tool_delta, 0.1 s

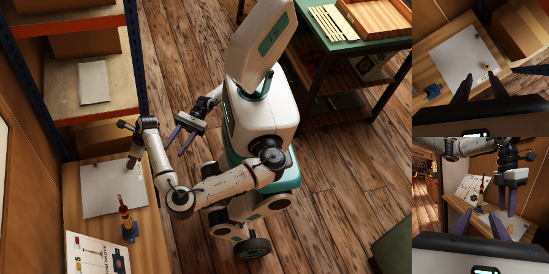R -68 1171 788, -48 10 -87, -88 0 48, 52. L -226 1194 749, -30 95 5, 16 0 99, 48. Base. Camera 1311, 4 81 59, 100 -5 0

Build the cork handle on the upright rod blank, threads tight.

R500500500 L506524528499505505500 B500500500
